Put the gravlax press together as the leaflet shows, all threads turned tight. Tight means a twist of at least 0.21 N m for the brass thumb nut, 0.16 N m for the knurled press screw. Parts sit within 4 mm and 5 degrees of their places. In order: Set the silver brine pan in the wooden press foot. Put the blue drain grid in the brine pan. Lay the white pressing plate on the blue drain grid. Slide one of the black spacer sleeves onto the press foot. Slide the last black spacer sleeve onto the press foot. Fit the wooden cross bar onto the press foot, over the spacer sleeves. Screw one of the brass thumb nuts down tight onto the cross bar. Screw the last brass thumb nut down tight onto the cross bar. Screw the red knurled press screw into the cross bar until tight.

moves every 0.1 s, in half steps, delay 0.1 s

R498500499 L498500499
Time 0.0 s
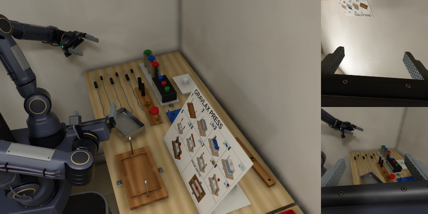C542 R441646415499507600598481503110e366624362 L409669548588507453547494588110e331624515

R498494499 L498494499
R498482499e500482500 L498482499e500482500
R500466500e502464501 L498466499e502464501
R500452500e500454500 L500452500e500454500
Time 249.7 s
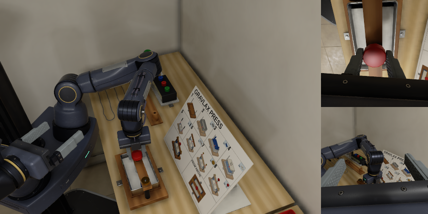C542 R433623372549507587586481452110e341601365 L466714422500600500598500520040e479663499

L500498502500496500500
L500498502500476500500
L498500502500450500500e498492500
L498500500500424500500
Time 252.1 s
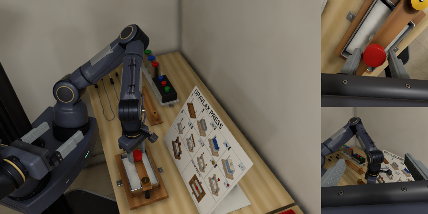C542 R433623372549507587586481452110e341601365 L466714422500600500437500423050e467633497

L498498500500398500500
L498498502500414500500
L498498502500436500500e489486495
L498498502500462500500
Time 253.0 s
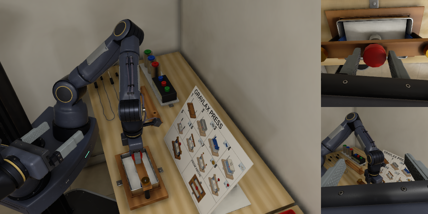C542 R433623372549507587586481452110e341601365 L466714422500600500520500402050e463627494

hold
hold
hold
L498498502500504500492
L498498502498524500500
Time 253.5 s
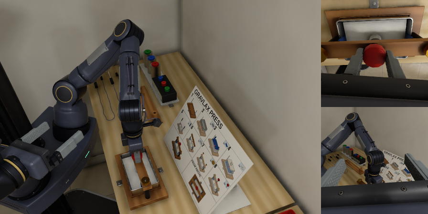C542 R433623372549507587586481452110e341601365 L466715422500600501519501402040e463627494

L498498502498548500500
L498498502498574500500e515522508
L498498502498594500500
L498498502498602500500e519530510
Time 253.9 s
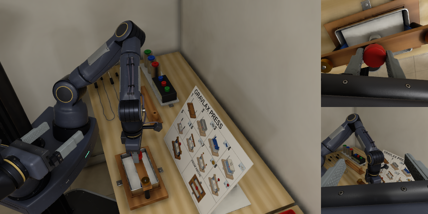C542 R433623372549507587586481452110e341601365 L466715422500600501486501401040e464629495

L498498502498606500500
L498498502498604500500e519534510
L498498502498606502500
L498498502498606502500e519536508
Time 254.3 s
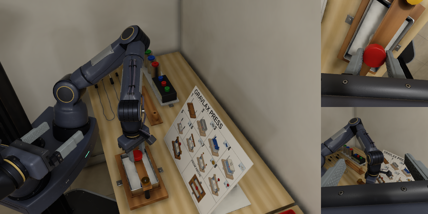C542 R433623372550507587586481452110e341601365 L466715422500600501428501430040e468636497

L498498502498606502500
L498498502500608502500e517536506
L498498502500606502500
L498498502500606502500e515534504
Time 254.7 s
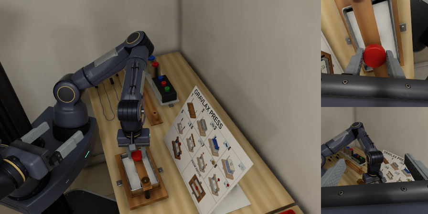C542 R433623372550507587586481452110e341601365 L466715422501600500401501511040e472642499

L498498502500604502500
L500498502500604502500e514534500
L500498502500606502500
L500498502502606502500e512530497
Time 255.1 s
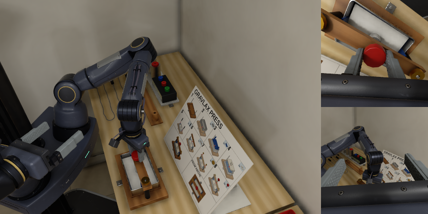C542 R433623372549507587586481452110e341601365 L466715422501600499437501578040e474649500

L500498502502602500500
L500498502502584500500e508522497
L500498502502568500500
L500498502502550500500
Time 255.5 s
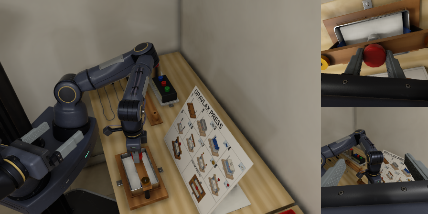C542 R433623372550507587586481452110e341601365 L466715422500600499504501600040e476655500

L500498502502542500500
L500498502502540500500e506514495
L500498500502538500500
L500498500502540500500
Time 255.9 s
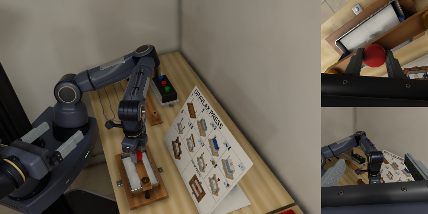C542 R433623372549507587586481452110e341601365 L466715422500600499536501593040e477657500

L500498500500538498500
L498498500500524498500
L496498502500514500500
hold
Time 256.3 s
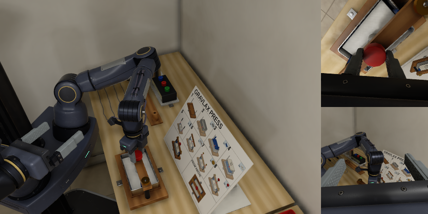C542 R433623372549507587586481452110e342601365 L467715422500600500555500584040e478658499

hold
L498498502500506500516
hold
hold
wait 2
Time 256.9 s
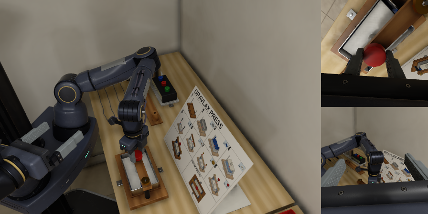C542 R433623372549507587586481452110e341601365 L466715422500600500556500583040e478658499

hold
L498496500
L498480500
L498458502e496486498
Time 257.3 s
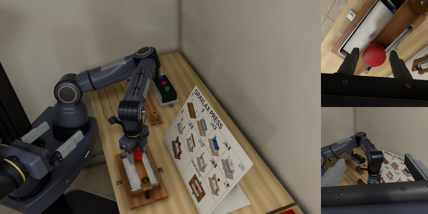C542 R433623372549507587586481452110e341601365 L466715422500600500558500582056e478658499

L500436502496504496500
L502422502489506493500
L504410504485506488500e481460526
L508402503482504484500e477460531
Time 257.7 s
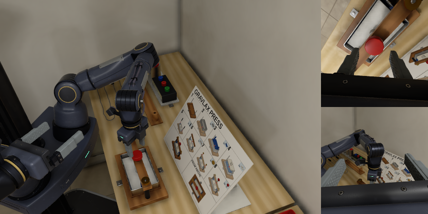C542 R433623372549507587586481452110e341601365 L467705422501600498560501580056e475653501

L508406499482500480500e475458527
L506412497482496480500e474458521
L500426496486494483500e479464512
L499438494488494485500e482468504
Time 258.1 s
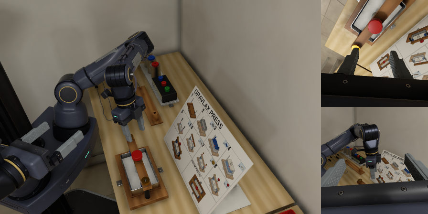C542 R433623372549507587586481452110e341601365 L468683422516597483561504579056e470644507

L497454494493496489500e488476499
L498468496495498492500
L498480498
L498488500498498498500
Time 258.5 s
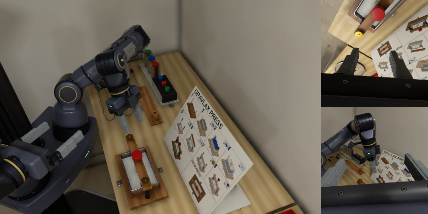C542 R433623372549507587586481452110e342601365 L468673420524595478559504581056e467638507

hold
hold
hold
L498500500
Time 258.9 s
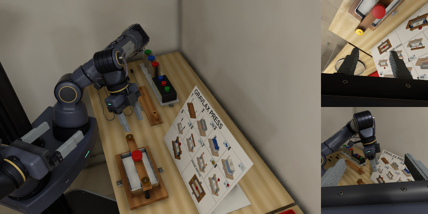C542 R433623372549507587586481452110e342601365 L468671420525594477558504581056e467638508

hold
hold
hold
hold
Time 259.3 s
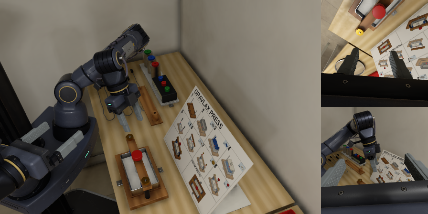C542 R433623372549507587586481452110e342601365 L468671420525594477558504581056e467638507

hold
hold
hold
hold
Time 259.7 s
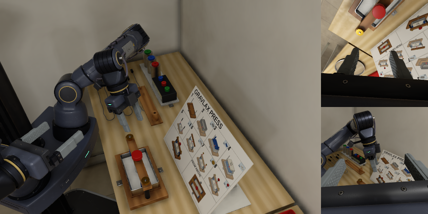C542 R433623372549507587586481452110e341601364 L468671420525594477558504581056e467638507

done
